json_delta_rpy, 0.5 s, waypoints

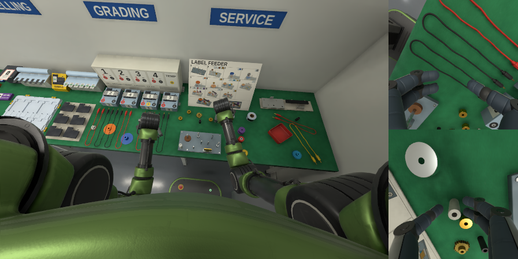R 574 -106 30, 0 0 -100, -98 21 0, 34, tips 0 -26 146, 12 25 147, -12 25 147. L 425 261 73, 0 -1 -100, 86 51 0, 44, tips 0 31 129, 12 -30 130, -12 -30 130. Base. Camera 93 6 843, 42 4 -91, 10 -100 0

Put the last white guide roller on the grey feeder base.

{"right": {"grip": 0.15, "thumb": {"thumb_x": 0.0, "thumb_y": 9.2, "thumb_z": 0.0}, "index": {"index_x": 0.0, "index_y": -7.5, "index_z": 0.0}, "middle": {"middle_x": 0.0, "middle_y": -8.9, "middle_z": 0.0}}, "left": {"thumb": {"thumb_x": 0.0, "thumb_y": -0.2, "thumb_z": 0.0}, "index": {"index_x": 0.0, "index_y": 0.7, "index_z": -0.1}, "middle": {"middle_x": 0.0, "middle_y": 0.7, "middle_z": -0.1}}}
